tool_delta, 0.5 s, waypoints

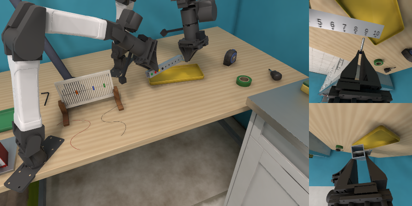R -28 441 748, 64 67 38, -69 28 67, 26. L 109 431 800, 17 97 -15, 71 -2 70, 9. Camera 1351, -4 63 77, 100 6 0

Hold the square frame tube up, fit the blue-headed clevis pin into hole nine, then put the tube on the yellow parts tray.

R500500500500500500490 L504500500500499500491
